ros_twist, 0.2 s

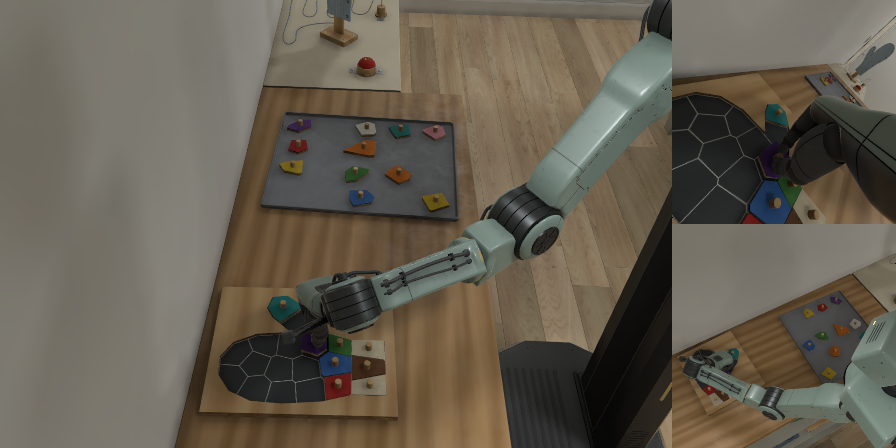R 652 237 46, 1 -2 -100, 37 -93 2, 0, tips 19 42 149, 21 70 150, 8 52 86, -13 49 76. Base. Camera 586 976 1046, 3 -72 -70, -100 -5 1

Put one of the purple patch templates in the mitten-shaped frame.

twist: {linear: {x: 0.000, y: -0.002, z: -0.020}, angular: {x: 0.00, y: 0.00, z: 0.00}}
gripper: {position: 0.000}
thumb: {thumb_x: 0.000, thumb_y: 0.000, thumb_z: 0.000}
index: {index_x: 0.000, index_y: 0.000, index_z: 0.000}
middle: {middle_x: 0.000, middle_y: 0.000, middle_z: 0.000}
ring: {ring_x: 0.000, ring_y: 0.000, ring_z: 0.000}
cmd_vel: {linear: {x: 0.000, y: 0.000}, angular: {z: 0.00}}
